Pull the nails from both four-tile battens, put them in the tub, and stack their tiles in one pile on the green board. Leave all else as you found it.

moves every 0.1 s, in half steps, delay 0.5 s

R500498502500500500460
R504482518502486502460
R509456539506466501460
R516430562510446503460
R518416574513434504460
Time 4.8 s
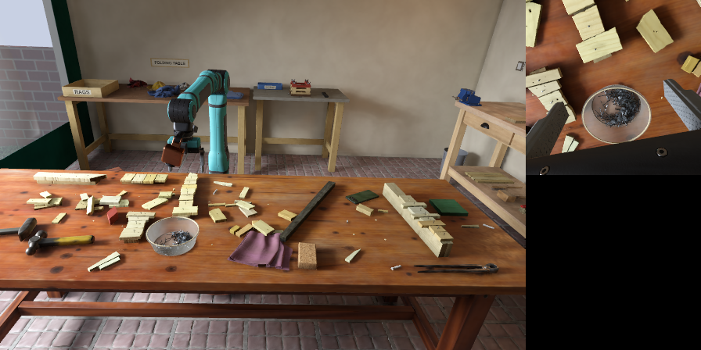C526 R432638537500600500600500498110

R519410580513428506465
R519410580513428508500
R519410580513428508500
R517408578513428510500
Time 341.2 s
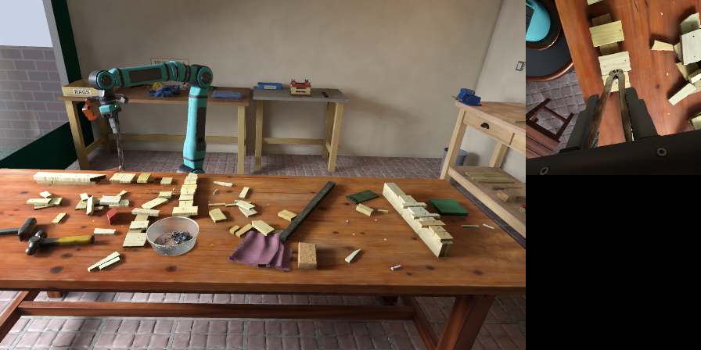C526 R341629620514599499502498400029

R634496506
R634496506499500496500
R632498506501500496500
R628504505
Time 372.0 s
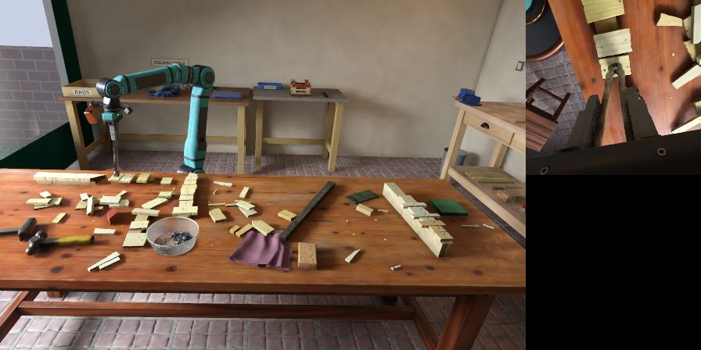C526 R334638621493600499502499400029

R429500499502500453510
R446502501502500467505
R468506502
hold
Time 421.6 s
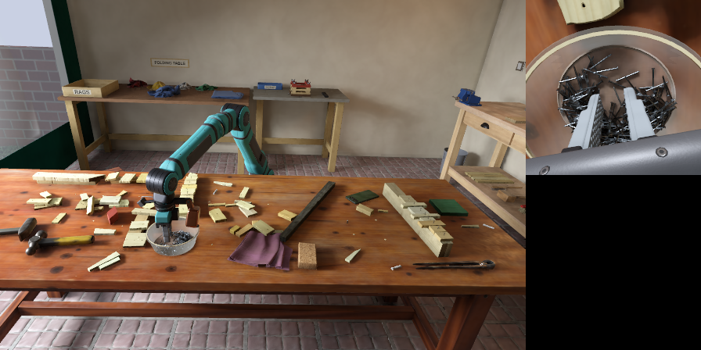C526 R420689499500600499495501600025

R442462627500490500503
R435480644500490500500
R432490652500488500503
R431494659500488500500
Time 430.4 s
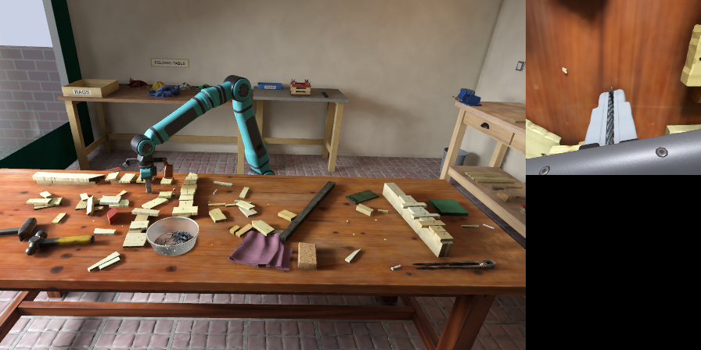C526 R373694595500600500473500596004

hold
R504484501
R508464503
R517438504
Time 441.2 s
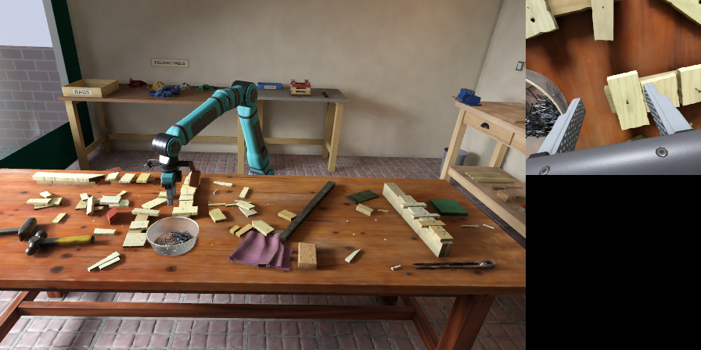C526 R414672544500600500492500600068

R483498674502504500500
R483502672502504502503
R483506662500504502500
R485512645500504502500
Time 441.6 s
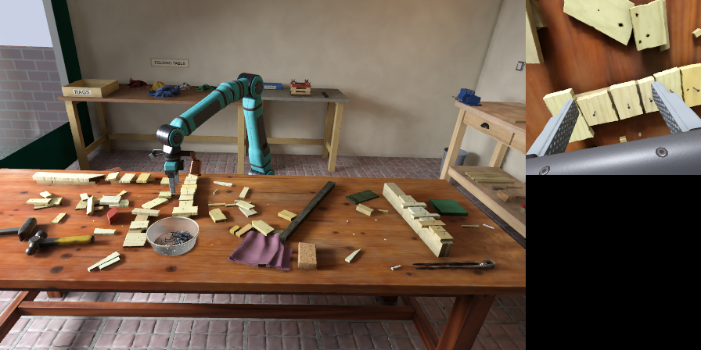C526 R411672571500600499495501600084

R488522619
R490530590502502500500
R494532559502502500500
R497528535
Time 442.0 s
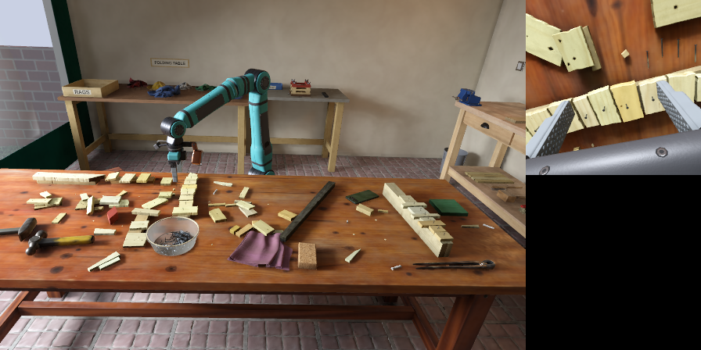C526 R408673598500600500497500600095

R498518518
hold
hold
hold
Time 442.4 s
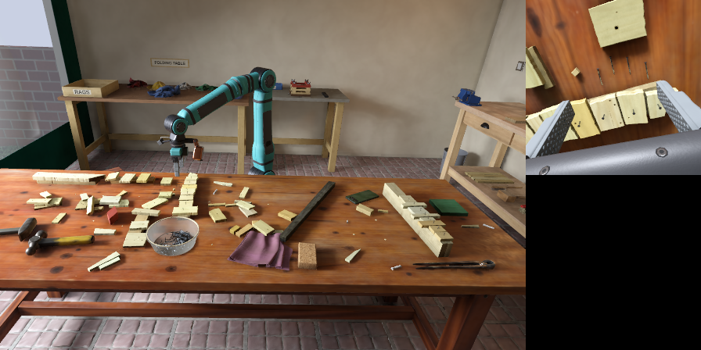C526 R405676616500600499498501600095

R502498502
hold
hold
hold
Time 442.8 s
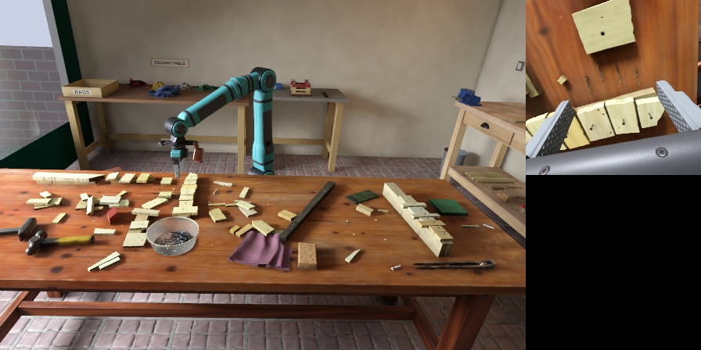C526 R405680619500600500499500600095

hold
hold
hold
hold
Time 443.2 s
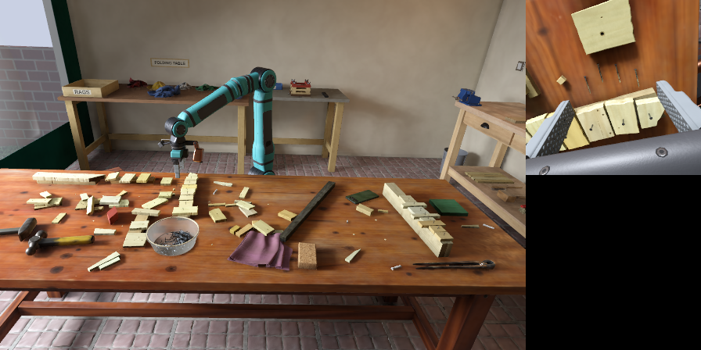C526 R405680619500600500499500600095

hold
hold
hold
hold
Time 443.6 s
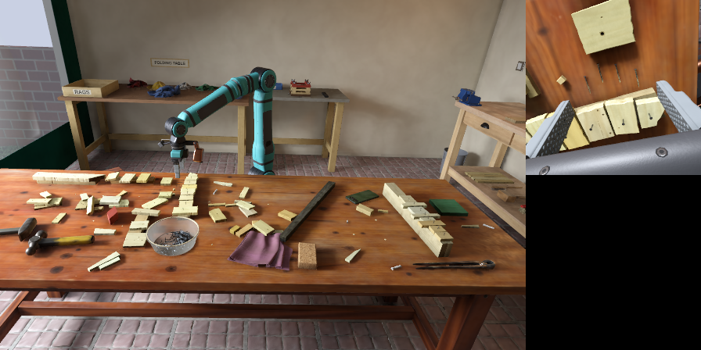C526 R405680619500600500499500600095

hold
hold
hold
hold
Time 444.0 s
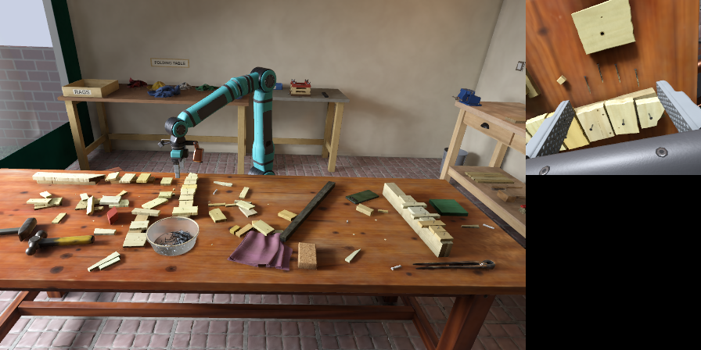C526 R405680619500600500499500600095

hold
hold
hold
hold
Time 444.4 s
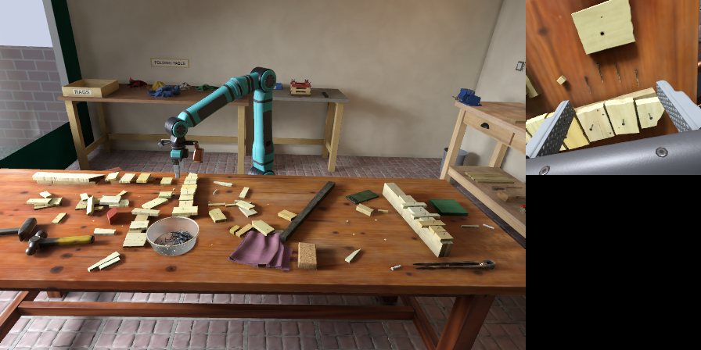C526 R405680619500600500499500600095

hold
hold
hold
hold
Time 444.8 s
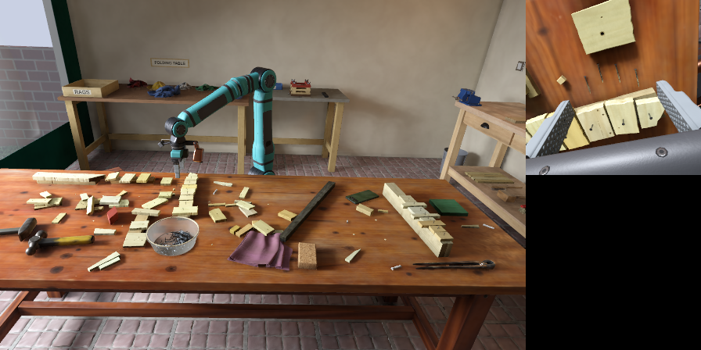C526 R405680619500600500499500600095

R496520501500506500496
R492542499500510500500
R490556497500512500500
R492556497500512500500
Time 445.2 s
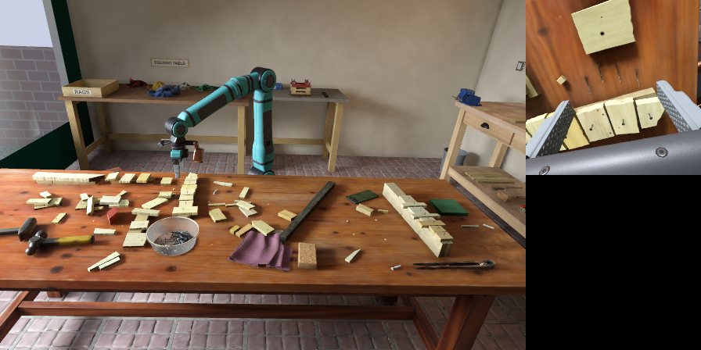C526 R405680619500600500499500600095

R496548501
R500544502
R500536502
R500528502
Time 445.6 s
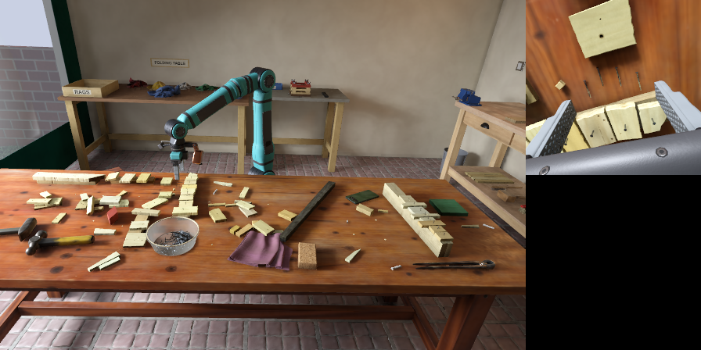C526 R404683619500600500502500600091

hold
R502508502
R502502502500500500496
hold
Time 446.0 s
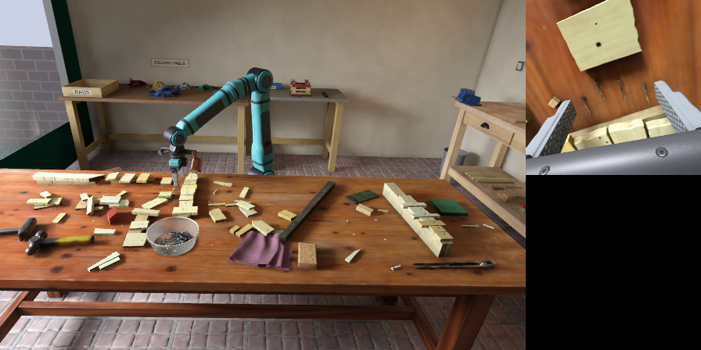C526 R403692619500600500506500600091

R502502502500500500496
hold
R502502502500500500496
hold
